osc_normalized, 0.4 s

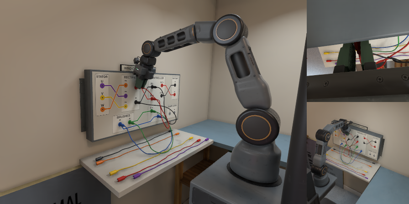R 585 42 335, 42 -1 -91, 1 -100 1, 13. Base. Camera -62 615 378, 69 -71 -15, -72 -70 3

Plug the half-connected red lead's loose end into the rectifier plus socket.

[0.055, 0.004, 0.001, 0.001, 0.005, 0.003, 1.00, 0.000, 0.000, 0.000]
